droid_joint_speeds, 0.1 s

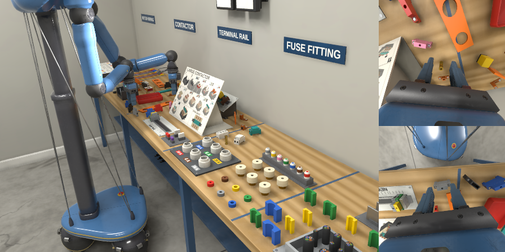R joints -57 -6 110 0 -104 36, 252 51 948, 0 0 -100, -36 93 0, 41. L joints -11 16 84 0 -101 -4, 525 125 957, -1 -1 -100, 26 96 -1, 41. Torso joints 833. Base. Camera 251 -2064 1623, 14 91 -38, 98 -19 -8

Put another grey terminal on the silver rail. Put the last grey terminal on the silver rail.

[0.00, 0.01, -0.01, 0.00, 0.00, 0.00, 0.56, 0.22, 0.20, -0.33, 0.03, 0.16, -0.93, 0.56, 0.000, 0.000, 0.000, 0.00]
